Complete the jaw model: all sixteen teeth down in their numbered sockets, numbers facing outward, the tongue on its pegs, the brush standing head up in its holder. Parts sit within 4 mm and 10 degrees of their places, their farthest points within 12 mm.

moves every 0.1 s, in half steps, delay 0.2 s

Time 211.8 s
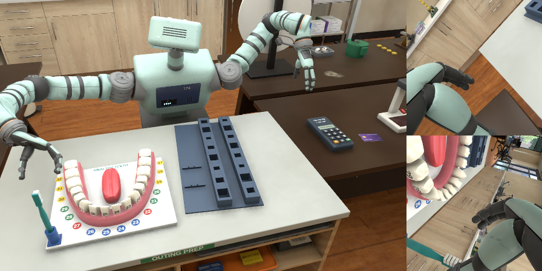C535 R394635399523557421596500528070t512498605i518581605m504581606e351624496 L586626515500600500473500596081t513510603i518411604m503410605e571600609

done
